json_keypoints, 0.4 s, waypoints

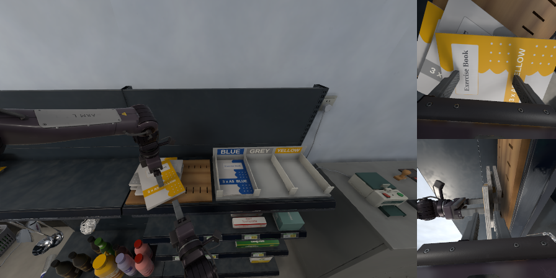R 414 100 1109, 91 41 0, 0 0 -100, 26. L 550 197 1126, 0 0 -100, -89 -45 0, 100. Base. Camera 142 -3 1596, 82 -4 -58, -4 -100 0
{"right": {"points": [305.0, 50.4, 1109.0, 414.2, 100.0, 1132.3, 414.3, 100.0, 1085.8]}, "left": {"points": [549.7, 197.5, 1245.8, 496.2, 170.4, 1125.7, 603.4, 224.3, 1125.8]}, "base": [0.0, 0.0, 0.000]}

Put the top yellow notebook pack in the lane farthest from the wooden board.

{"right": {"points": [307.4, 61.5, 1109.6, 416.7, 111.2, 1132.7, 416.6, 111.2, 1086.2]}, "left": {"points": [548.9, 196.2, 1242.8, 492.3, 176.1, 1122.8, 605.6, 215.8, 1122.8]}, "base": [-0.8, -0.1, 0.000]}
